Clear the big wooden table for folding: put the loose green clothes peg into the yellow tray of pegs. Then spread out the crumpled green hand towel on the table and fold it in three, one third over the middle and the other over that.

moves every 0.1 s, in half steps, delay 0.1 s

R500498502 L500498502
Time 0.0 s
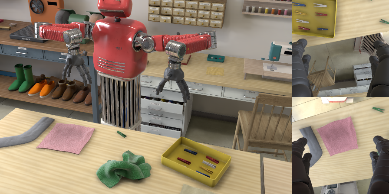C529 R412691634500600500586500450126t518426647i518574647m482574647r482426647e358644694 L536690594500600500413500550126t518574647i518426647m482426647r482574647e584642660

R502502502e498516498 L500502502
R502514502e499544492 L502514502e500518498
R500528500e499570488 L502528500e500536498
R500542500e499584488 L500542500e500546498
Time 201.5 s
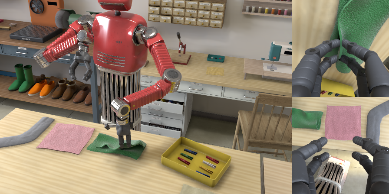C529 R410702661490582444402500517049t518467646i518532647m482533647r482467647e347693712 L479755580510599513500487599000t519509647i518493648m482491647r482507647e536686626

L503504492520532500500
L501504492520532502500
L501506494522532503500
L501506494520530502500
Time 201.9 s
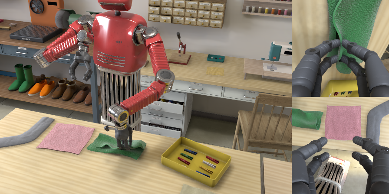C529 R410702661490582444402500517049t518467646i518532647m482533647r482467647e347693712 L479756578513596526523472593000t519509647i518493648m482491647r482506647e527686624

L501506494518528502500
L500504496516524500500
L500502498512520499500
L500500500506512501500
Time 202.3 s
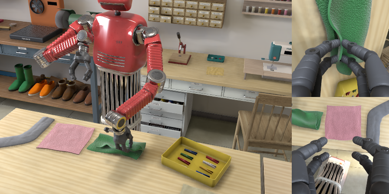C529 R410702661490582444402500517049t518467646i518532647m482533647r482467647e347693712 L479757577518592535540460582000t519509647i518493648m482491647r482506647e516686622

hold
hold
hold
hold
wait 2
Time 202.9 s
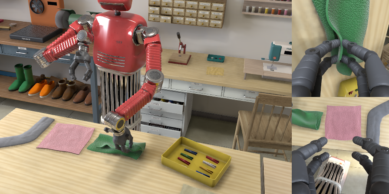C529 R410702661490582444402500517049t518467646i518532647m482533647r482467647e347693712 L479758577519591536543459581000t519509647i518493648m482491647r482506647e513686622

L500498514500498502500
L499500528498496502500
L498500534496496502500e547504507
L499498530496496502500
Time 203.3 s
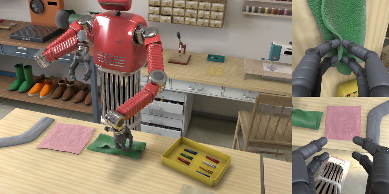C529 R410702661490582444402500517049t518467646i518532647m482533647r482467647e347693713 L479758581518592534542461582000t519509647i518493648m482491647r482506647e520687623

L500498520
hold
hold
hold
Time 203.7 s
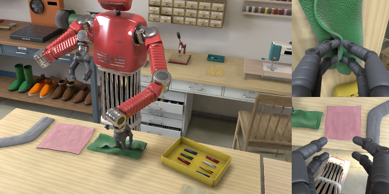C529 R410702661490582444402500517049t518467646i518532647m482533647r482467647e347693713 L479758584517593534541462583000t519509647i518493648m482491647r482506647e523687623

hold
Lt500470481m500540472r500460470
Lt500480488i500531480m500529482r500471481
Lt500500496i500504494m500505495r500497495
Lt500515499i500484498m500486499r500516499
Lt500517500i500481499m500483500r500519499
